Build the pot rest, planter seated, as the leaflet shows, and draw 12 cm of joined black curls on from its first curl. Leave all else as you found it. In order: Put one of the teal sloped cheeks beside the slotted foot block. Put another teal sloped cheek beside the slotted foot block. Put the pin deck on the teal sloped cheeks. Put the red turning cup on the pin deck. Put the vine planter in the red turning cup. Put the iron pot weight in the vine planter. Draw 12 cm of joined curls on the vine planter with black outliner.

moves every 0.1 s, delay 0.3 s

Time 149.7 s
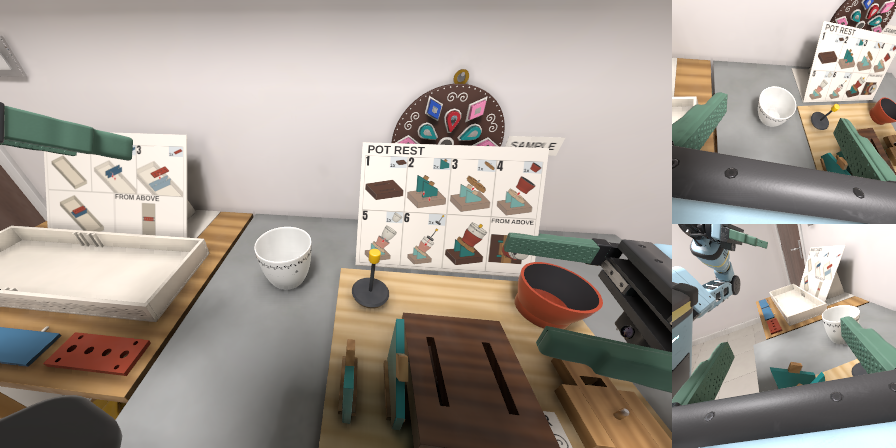C536 R537545286406507533534503594110e607598218 L434524312544550575589488455110e357554274 E523535

hold
R500498500 L500498500
R500493499e502491499 L500493499e500493499
R500486499e502483497 L500486499e500487499
R500479500e502477498 L499480499e499481498
R500476500e502475500 L500475500501500500500e498475496
R500475500501500500500e502475501 L500475500e497473495
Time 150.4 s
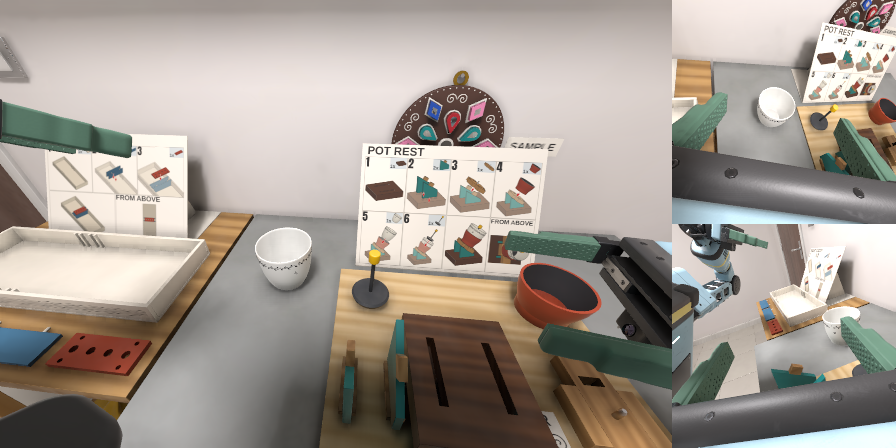C536 R537545286406507533533503594110e607598218 L434523312544549575589488455110e357554274 E523535

R500479500e501478499 L500479500e498478496
R500481500e500479498 L500481500e499481497
R500481500e500479498 L500480500e499480498
R500480500e500478499 L500480499e499479497
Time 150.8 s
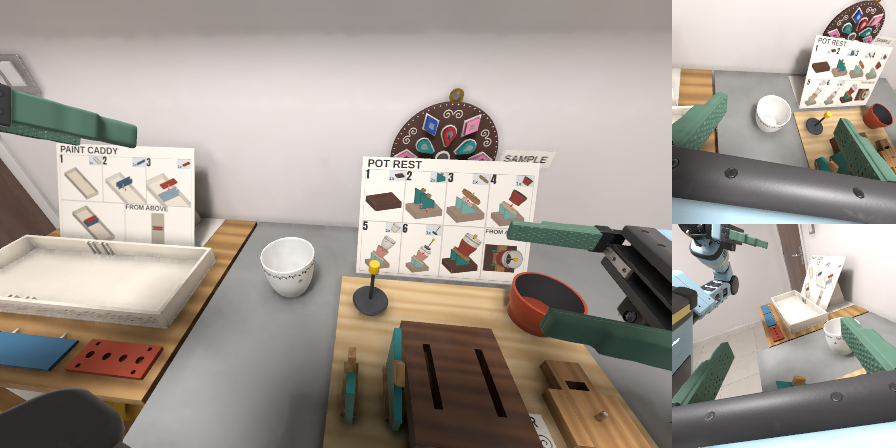C536 R538543289406506533533502594110e610595220 L435522314544549575589488455110e357551275 E523535

R500480500e500478499 L500480499e498479496
R500480500e499478498 L500480500e499480497
R500480500e499477498 L500480500e499479497
R500481500e499478497 L500481500e499481497
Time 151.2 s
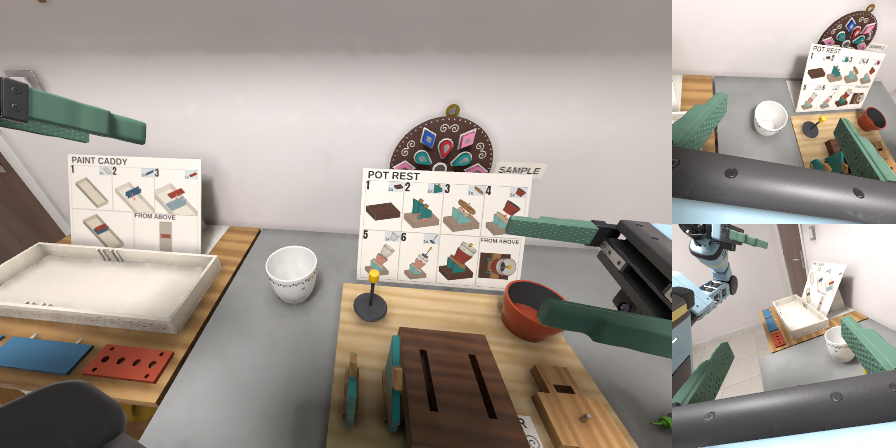C536 R539542291406506533533502594110e610595222 L435521316544549575589488455110e357551276 E523535

R500481499e499478496 L500481500e499481497
R500481500e499477496 L500480500e499479496
R500485501e498479495 L500484501e499482497
R500491501499500500500e497483492 L501491502499500500500e501490500
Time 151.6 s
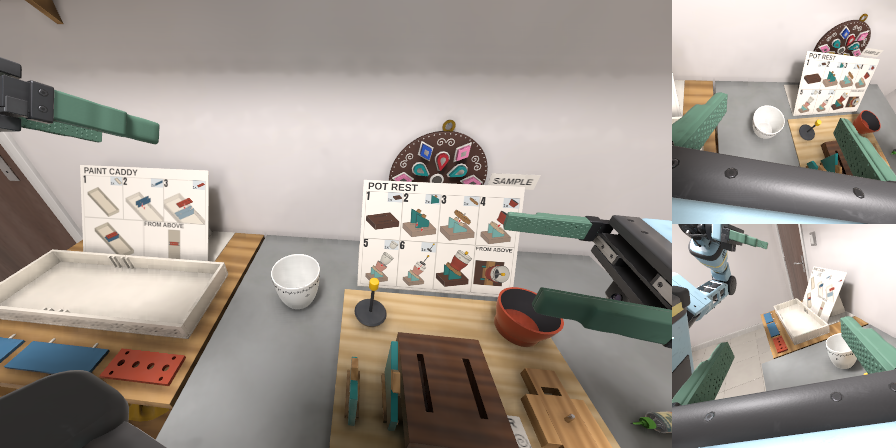C536 R540543294406506533533502594110e611595224 L437522319544549575589488455110e358552277 E523535

R500498501 L501498502
R501502501
hold
hold
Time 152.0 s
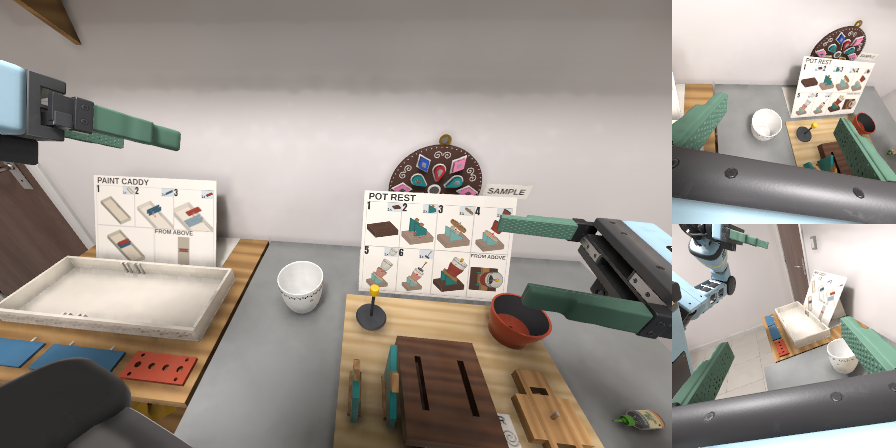C535 R542548298406506533533503594110e612595225 L439527324544549575589488455110e360554281 E523535

L500499499
hold
B500498502
B499495507
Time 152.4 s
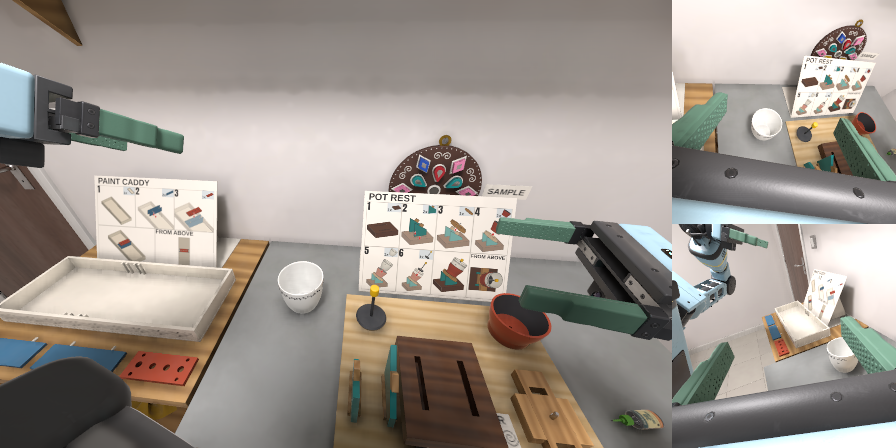C536 R542548298406506533533503594110e612595225 L438526324544549575589488455110e359554280 E523535

B499490512
B499486516
B498482521
B498478526
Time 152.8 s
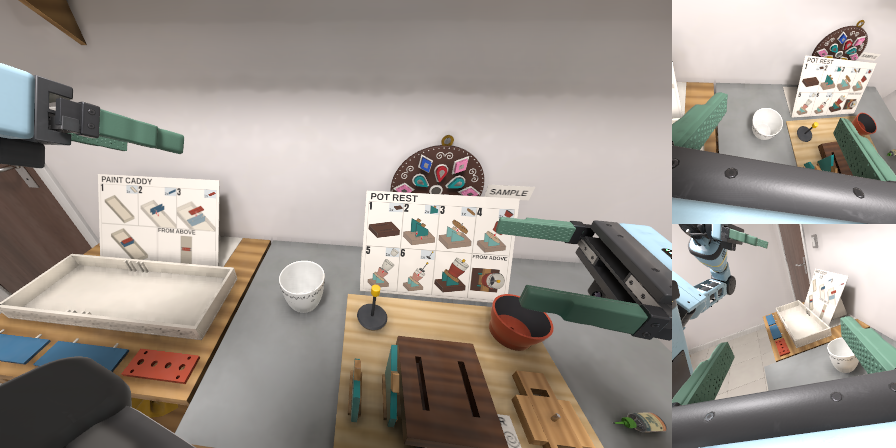C536 R542548298406507533533503594110e612595224 L439527324544549575589488455110e360554281 E523535

B498475530
B497472533
B497469536
B497467539
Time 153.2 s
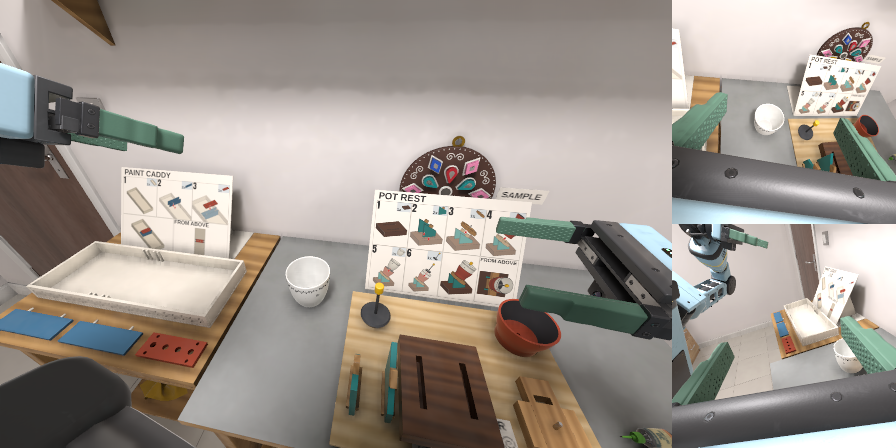C536 R542548298406507533533503594110e611595224 L439527324545549575589488455110e360554283 E523535

B497465542
B498464543
B498464544
B497463544
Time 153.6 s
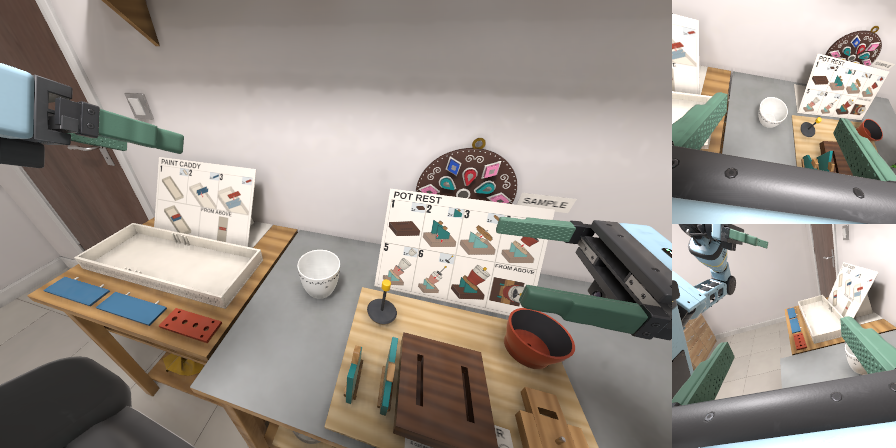C536 R542548298406507533533503594110e611595224 L439526324544549575589488455110e359554284 E523535

B497463544
B497463544
B497465542
R500500501 B497466540
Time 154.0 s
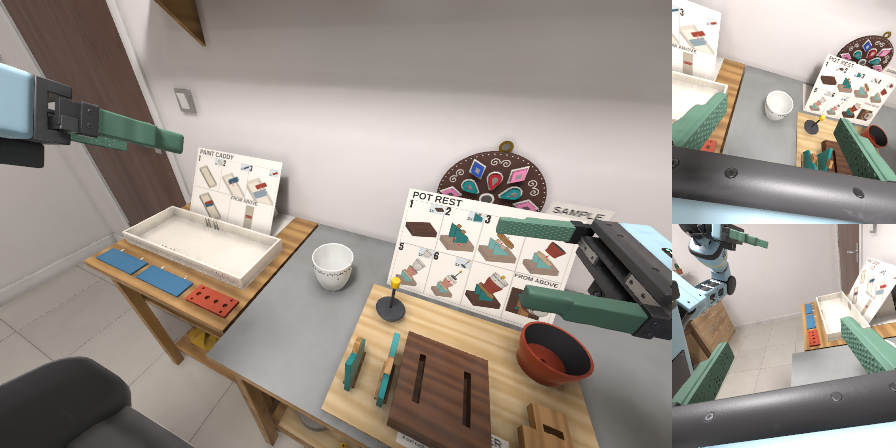C536 R542548298406507533533503594110e611595223 L439526324545549575589488455110e359554284 E523535

B497468538
B498471535
B498473532
B498476529
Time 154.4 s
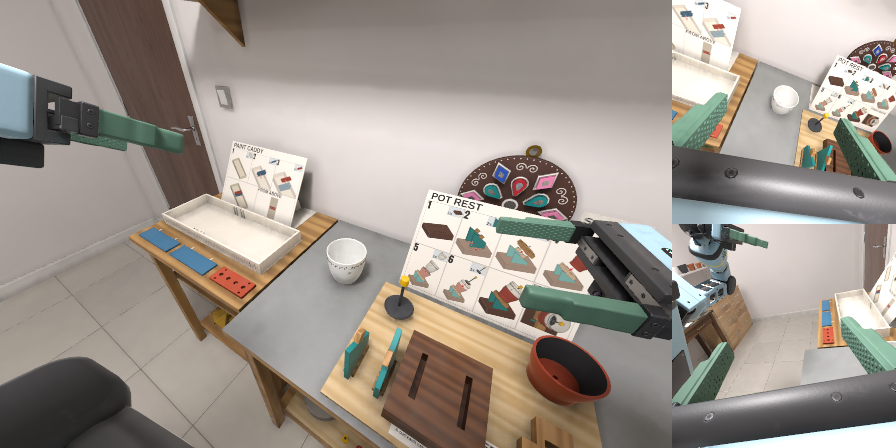C536 R542548298406506533533503594110e611595224 L439526324545549575589488455110e359554283 E523535

B498480525
B498484519
B499488514
B499492510
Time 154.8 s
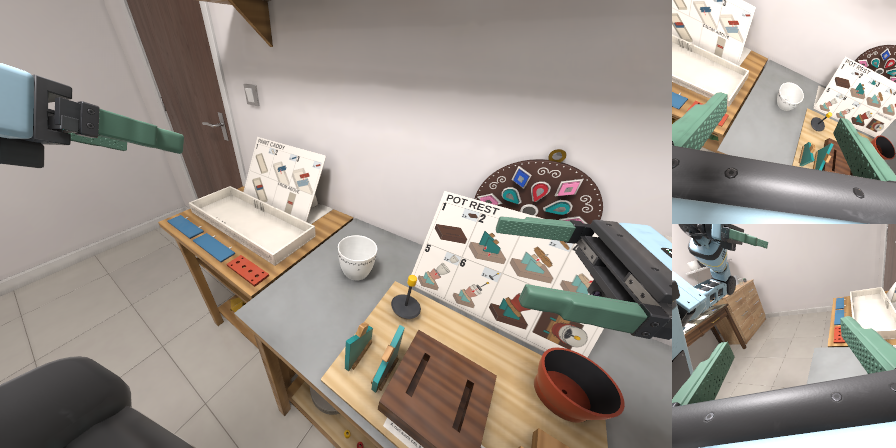C536 R542548298406506533533503594110e611595224 L438526324544549575589488455110e359554282 E523535

B499496505
hold
hold
hold
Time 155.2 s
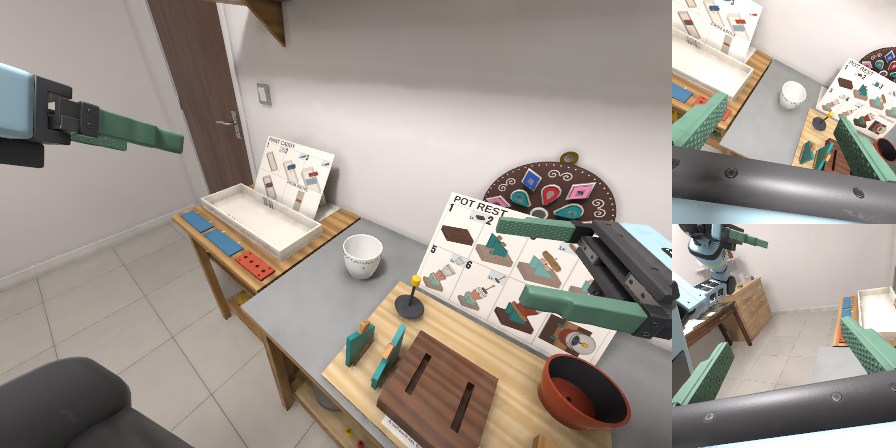C536 R542548298406506533533503594110e611595225 L438526324544549575589488455110e359554281 E523535

hold
hold
hold
hold
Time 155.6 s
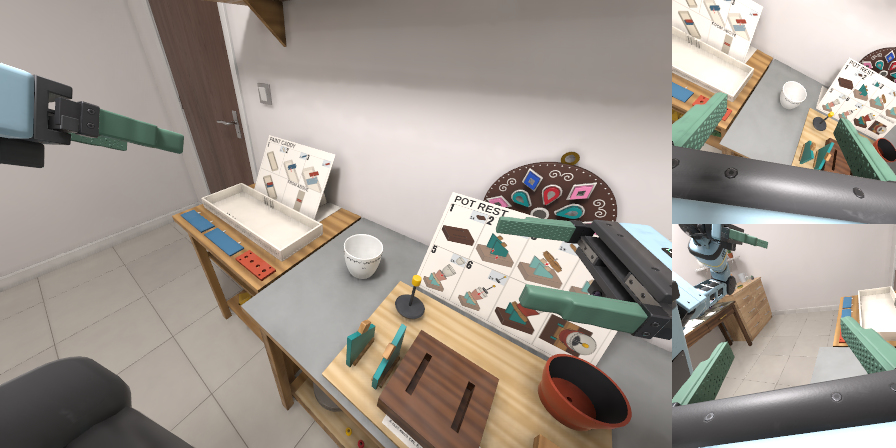C536 R542548298406507533533503594110e612595225 L439526324544549575589488455110e360554280 E523535

E497502
E479511
E450526
E425540
E418543
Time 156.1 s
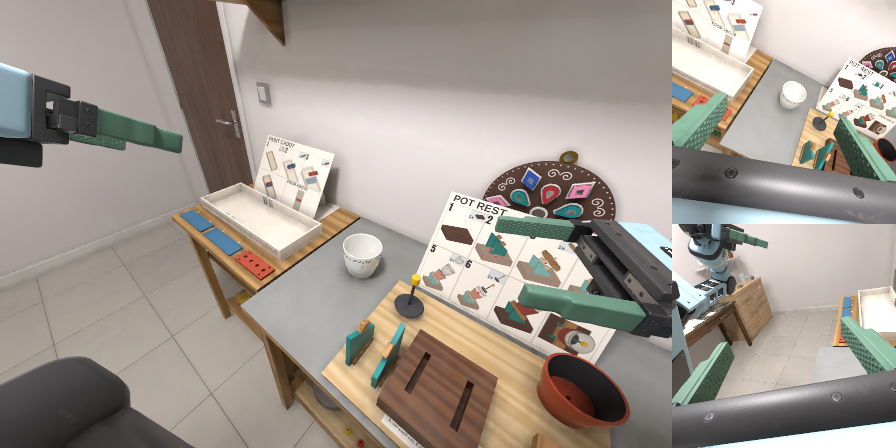C536 R542547298406506532533503595110e612595226 L438526323544549575589488456110e359554279 E522535

E435534
hold
hold
hold
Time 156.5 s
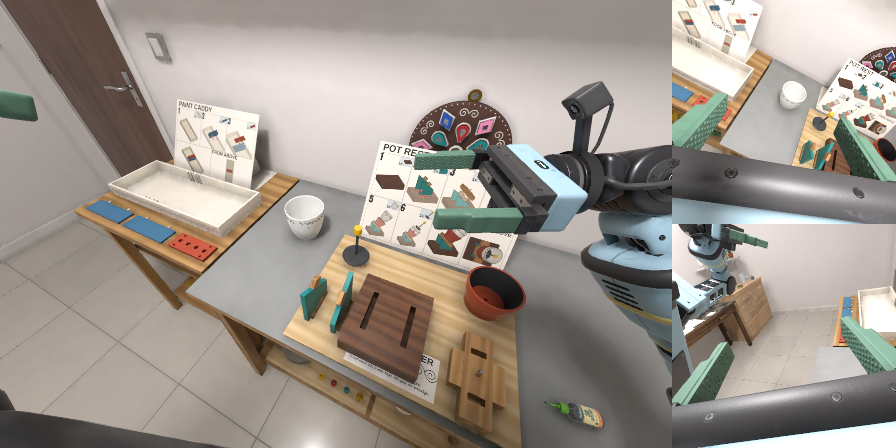C545 R518544310400506503503503600110e607591261 L412523303520549585598488484110e349550238 E505544

hold
hold
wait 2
R495510501505495495460
R490521502509490489460
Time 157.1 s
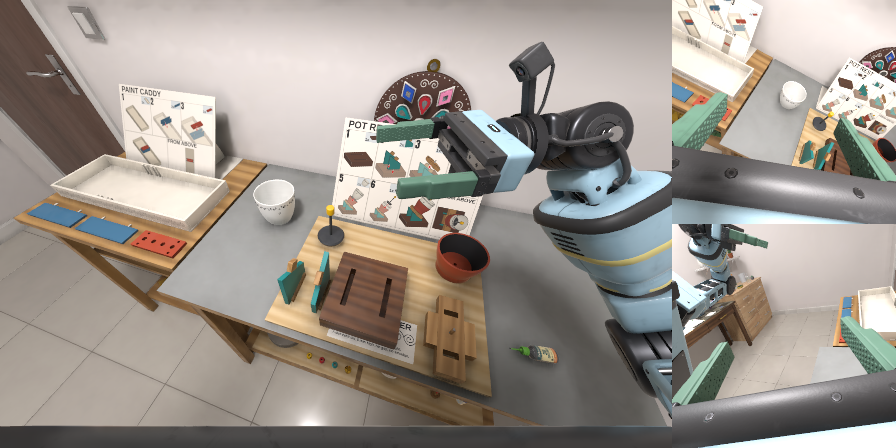C547 R511543312400506494494503600110e603590271 L405521296512549586599488493110e349549225 E500547

R488526503511488486460
R488527504512488485460
R488527504512487486464
R489528504512487485500
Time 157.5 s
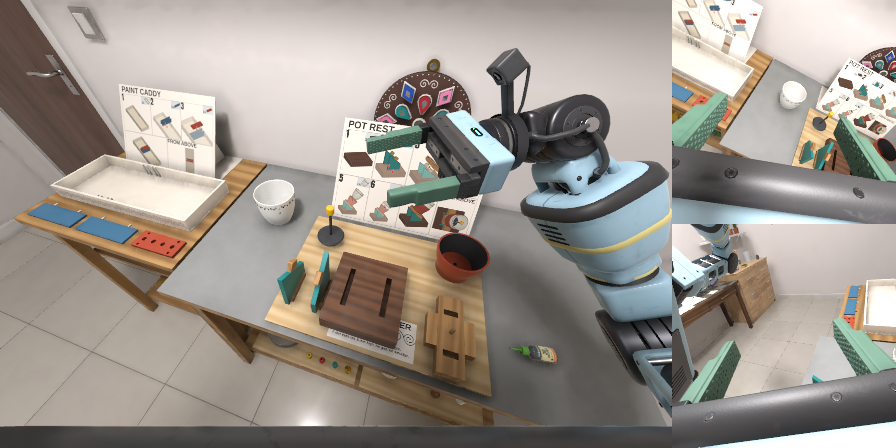C547 R508549313403518486485495599088e601589274 L405521296512549586599488493110e349549225 E500547

R489528504512488485500
R489527504512488485500
R490527505512487485500
R490527505512487485500
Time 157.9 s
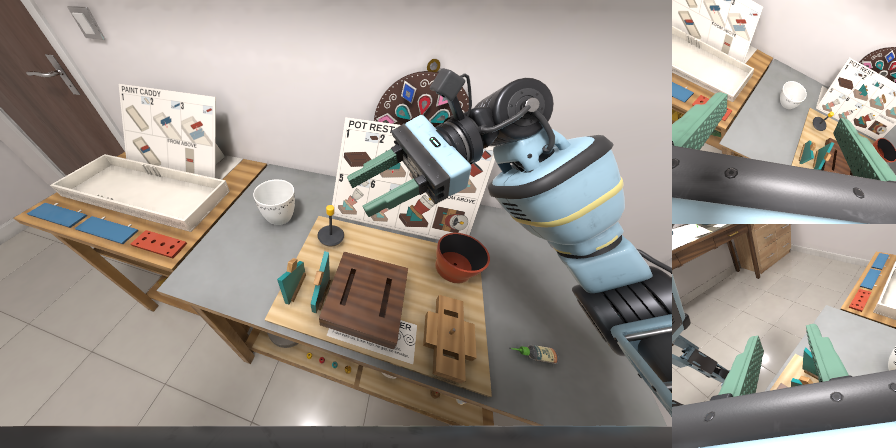C547 R503561314414543473463483592045e594583282 L405521296512549586599488493110e349549225 E500547

R490527505512488486500
R490526506512488486500
R491526507512488485500
R491526507512488485500
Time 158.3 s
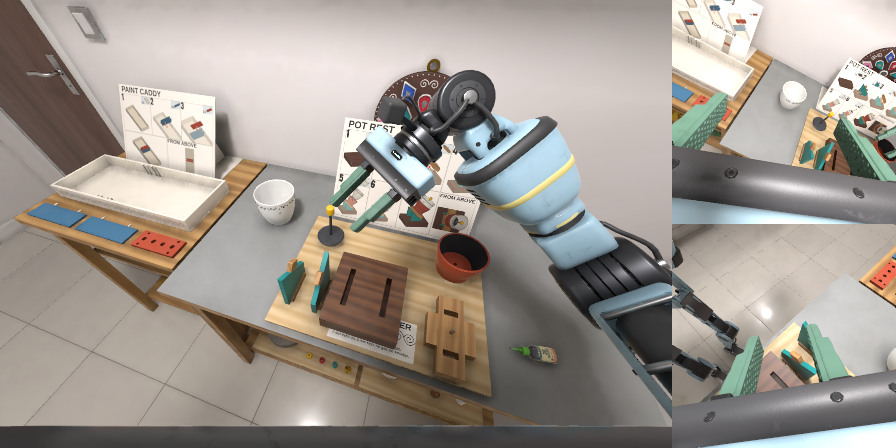C547 R498573316432565467442479579045e586577289 L405521296512549586599488493110e349549225 E500547

R491526507512487485500
R491525507512487486500
R491525507512488486500e481482508
R491525508513487485500e480480507
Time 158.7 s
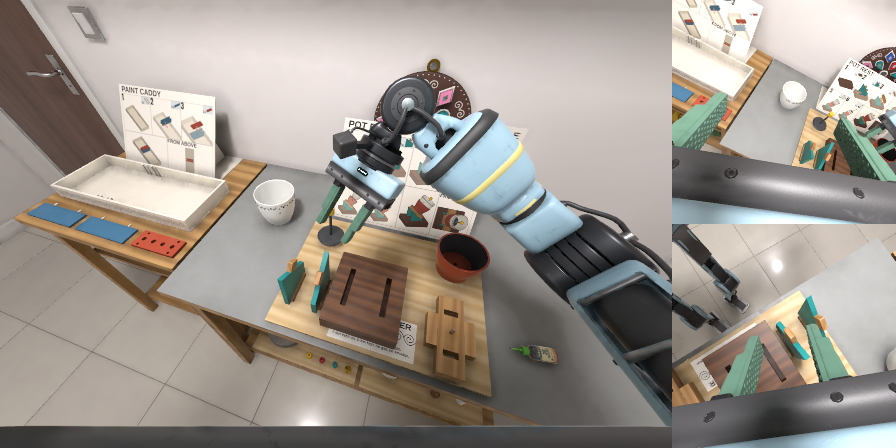C547 R493585319455584470424481562045e576571294 L405521296512549586599488493110e349549225 E500547

R491525509513487485500e476486505
R491526508512488486500
R493527506509490489500
R494527504507493492500
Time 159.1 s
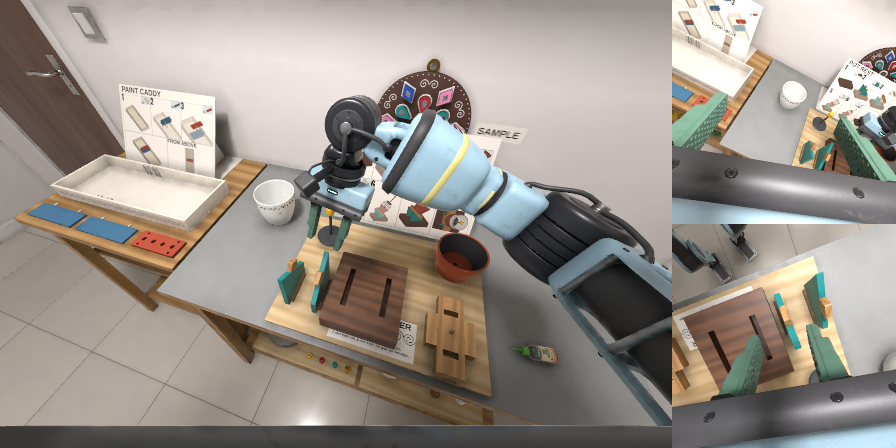C547 R489596323480596480410490542045e566564297 L405521296512549586599488493110e349549225 E500547

R497525501504497496500
R499521499
R500512499
hold
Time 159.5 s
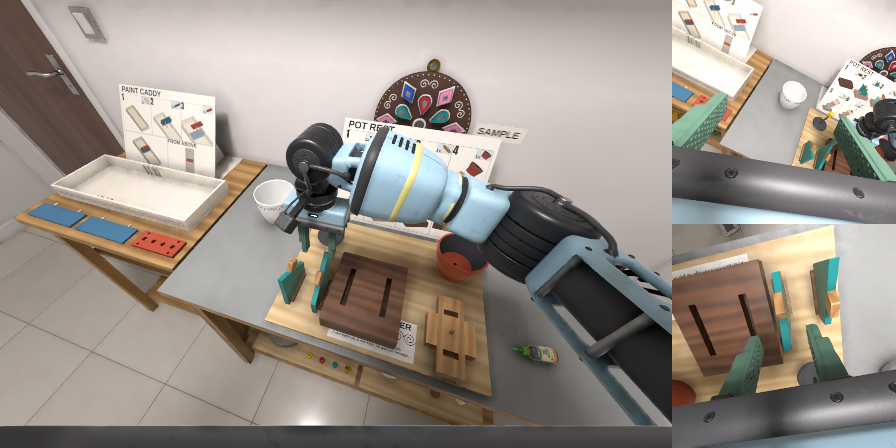C547 R486609325498600491404500529045e557564298 L405522296512549586599488493110e349549225 E500547

hold
R501510499500501500500
R502520498500502500500
R502527498500502500500
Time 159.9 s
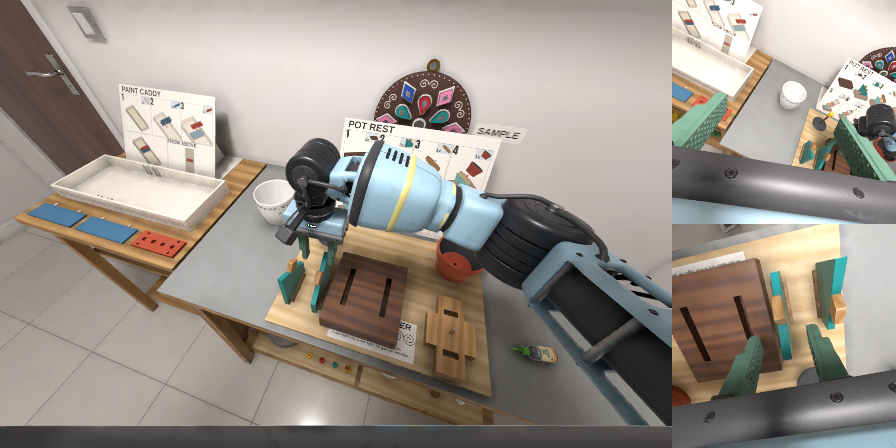C547 R486613325498600492404500529045e557566298 L405522296512549586599488493110e349549225 E500547

R501527498
R500525497500501500500
R500520498
R500517498
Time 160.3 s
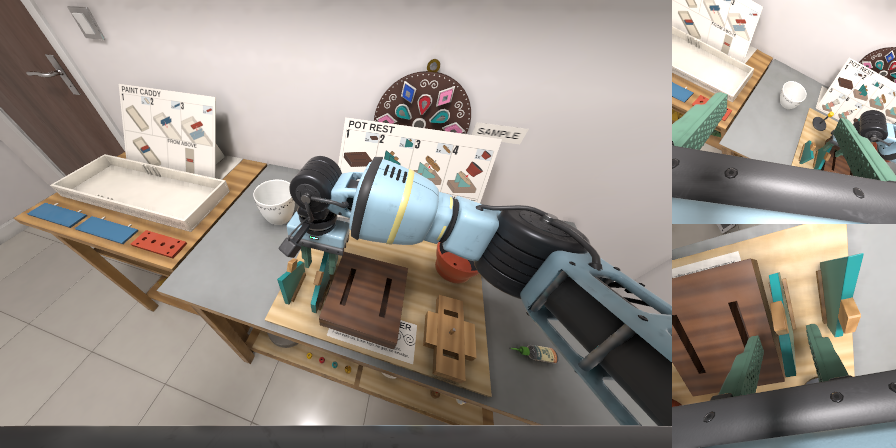C547 R487622324498600492405500531045e558570297 L405522296512549586599488493110e349549225 E500547

R499513499
R499507499
R500502500
hold
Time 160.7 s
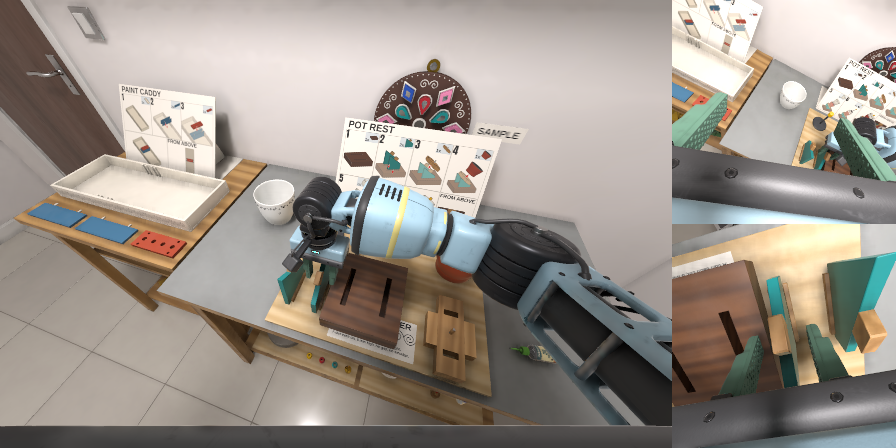C547 R487630323498600492405500532045e558574295 L405522296512549586599488493110e349549225 E500547

R500500500500500500460
R500500500500500500460
R500500500500500500460
hold
hold
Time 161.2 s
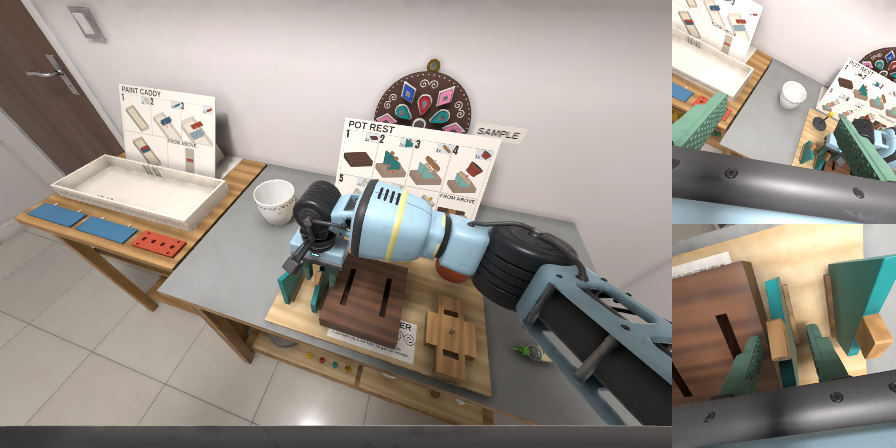C547 R487631323497600492405500532040e557575295 L405522296512549586599488493110e349549225 E500547

hold
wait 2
R500487500
R501474500500501500500
R502466500500505500500
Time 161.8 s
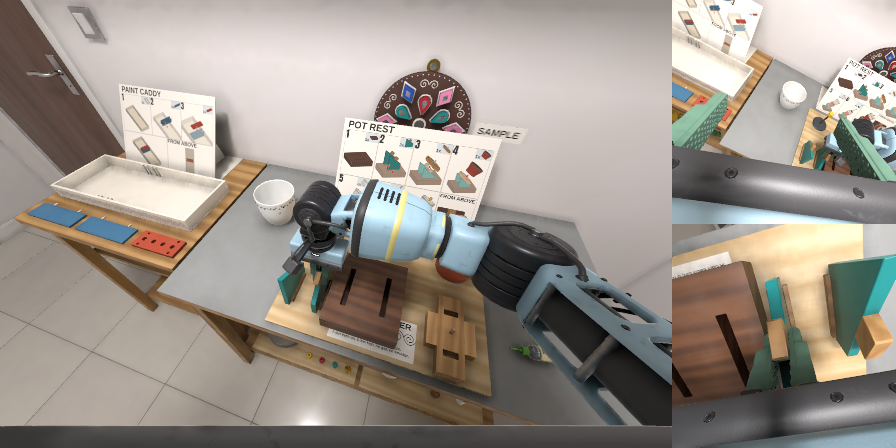C547 R487632323497600492405500532011e557575295 L405522296512549586599488493110e349549225 E500547

R504465499500512500500
R508469498500520500500
R511477497499527500500
R512485497499530501500
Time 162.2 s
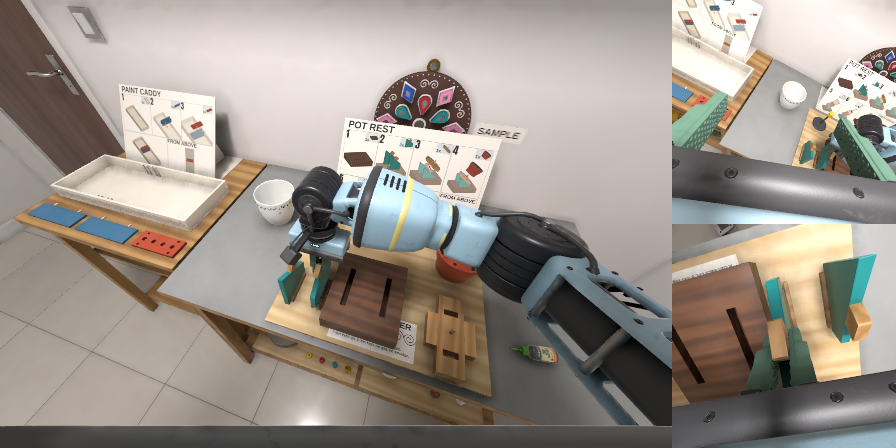C547 R487622323497600492406500535011e559571296 L405522296512549586599488493110e349549225 E500547

R513492497500531500500
R512496497500531500500e514508497
R511498497500530500500
R512498497500530500500
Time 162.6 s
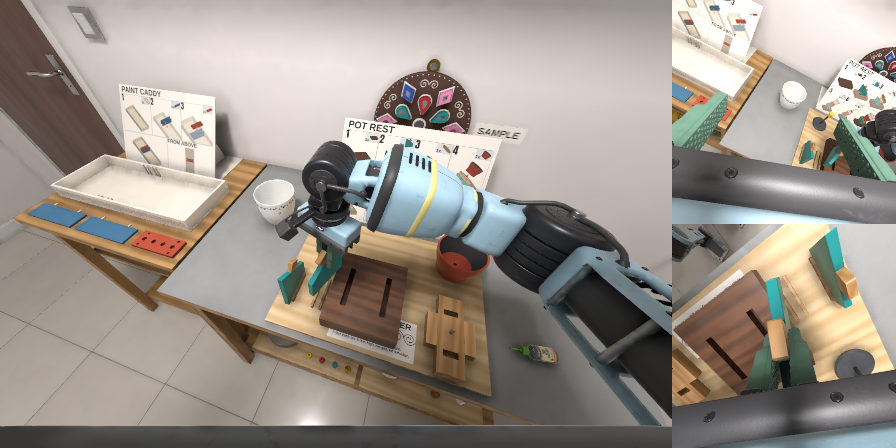C547 R491611322494600493426500567011e565568297 L405522296512549586599488493110e349549225 E500547

R512498497500531500500
R512500497500531500500
R512500498500531500500
R512500498500531500500
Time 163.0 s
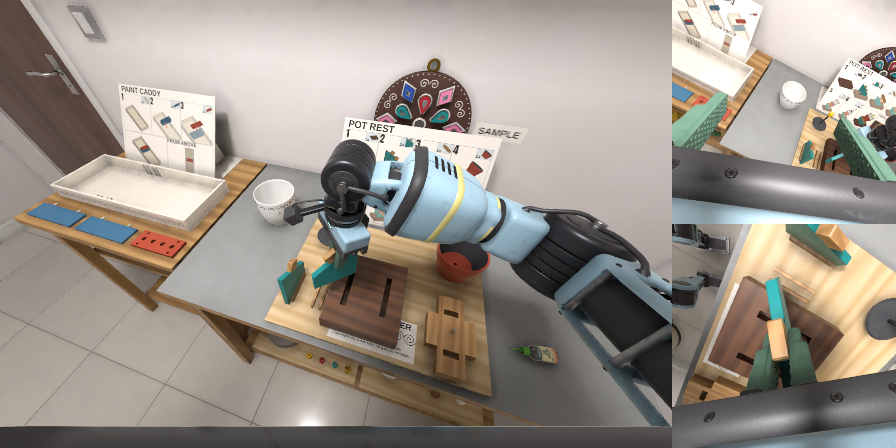C547 R497609321491600497465500594011e572571295 L405521296512549586599488493110e349549225 E500547

R512501497500530500500e513500496
R513501497500530500500e514494498
R513501498500531500500e513497497
R513502497499531500500
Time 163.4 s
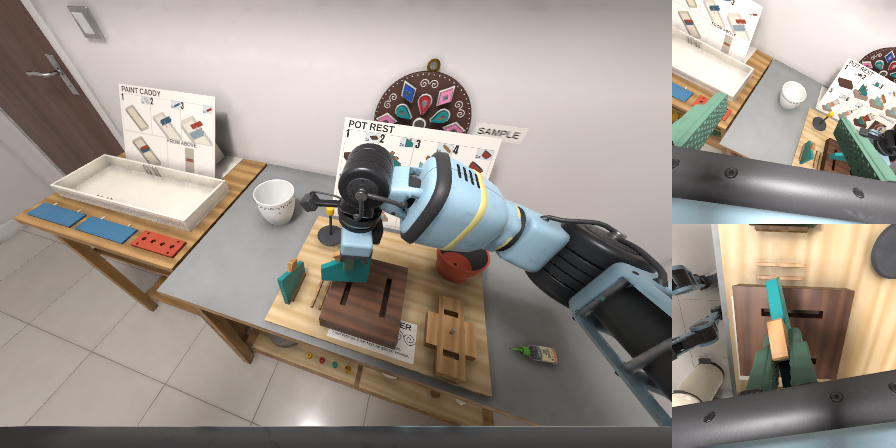C547 R502610320491600501512500599011e577573293 L405521296512549586599488493110e349549225 E500547

R513501497499530500500
R513501497500530499500
R513501497500531499500e512494498
R513502497500531500500e513492498
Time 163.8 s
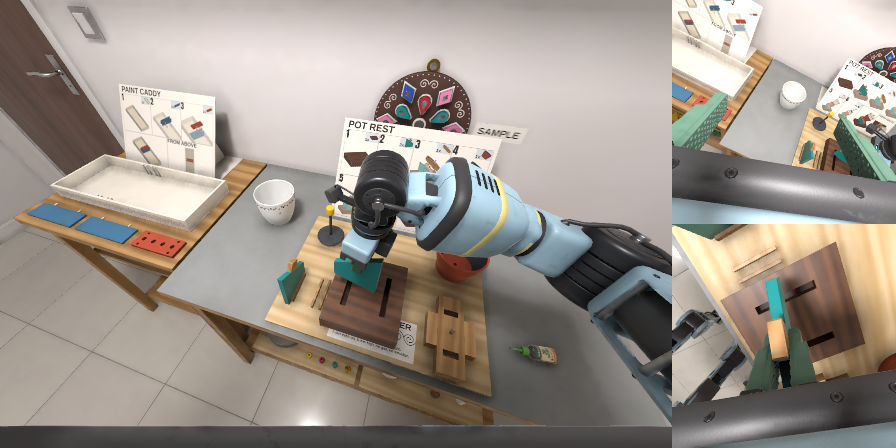C547 R509611318492600505560501580011e584574291 L405521296512549586599488493110e349549225 E500547

R514501497500531500500
R513501497500531500500e510498496
R513502497500531500500e511492498
R513502497500530500500
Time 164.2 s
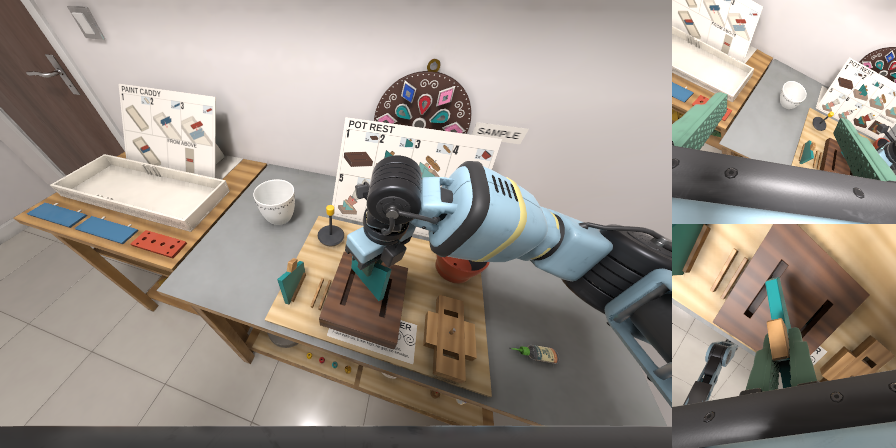C547 R514611317496600507590500543011e589572289 L405521296512549586599488493110e349549225 E500547

R513503497500529500500
R511504497500525500500
R509506497500520499500
R505511498500513499500
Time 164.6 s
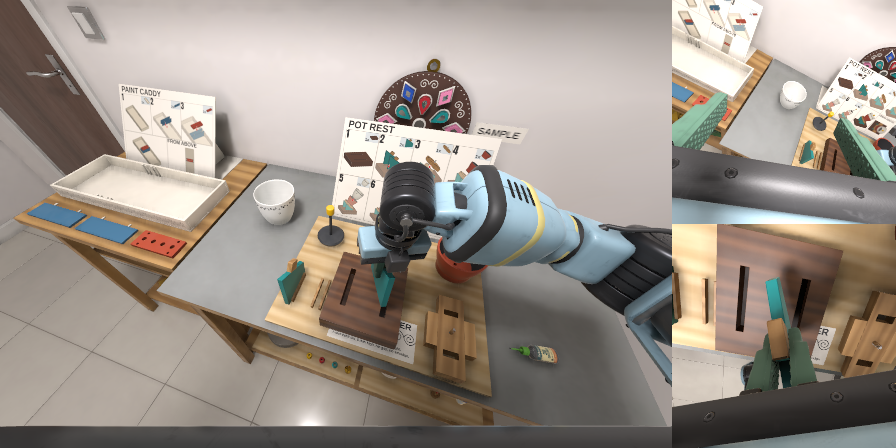C547 R520612316499600508600500504011e592571288 L405521296512549586599488493110e349549225 E500547

R502514499500507500500
R501510500
hold
R500500500500500500500
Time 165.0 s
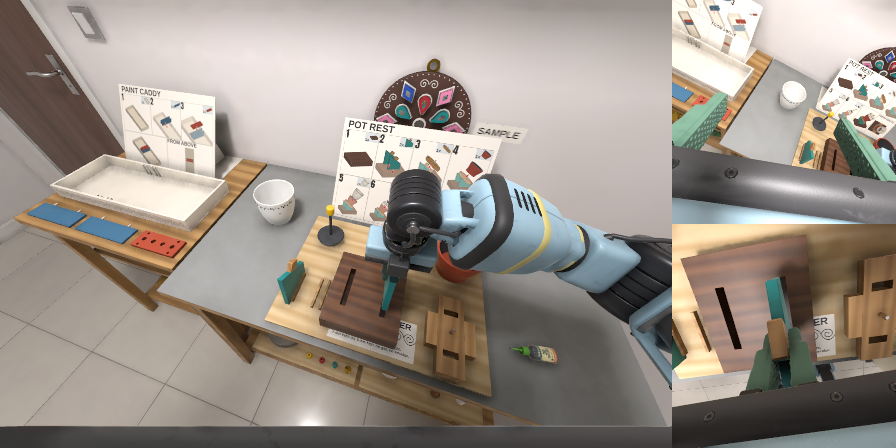C547 R523615315503600508596500473011e594574287 L405521296512549586599488493110e349549225 E500547

hold
R500500500
R500502499
R500504499500501500500
R500505499
R500505499500501500500
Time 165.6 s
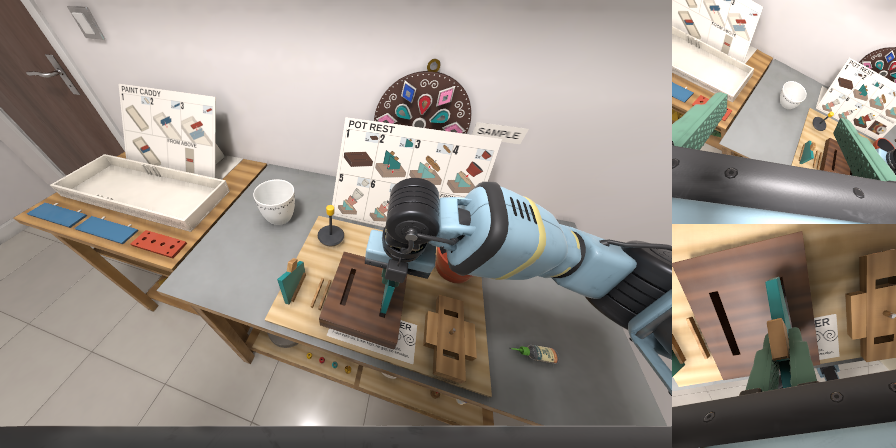C547 R524618315502600508596500470011e594575286 L405521296512549586599488493110e349549225 E500547

R500505499
R500504500
R500505500
R500505500
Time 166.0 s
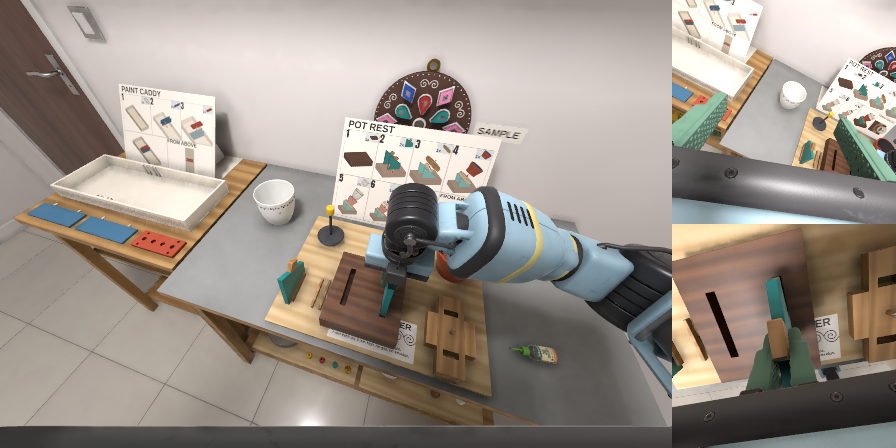C547 R524620314503600508595500469011e594576285 L405521296512549586599488493110e349549225 E500547

R500505500
R500506500500500500500
R500505500
R500504499
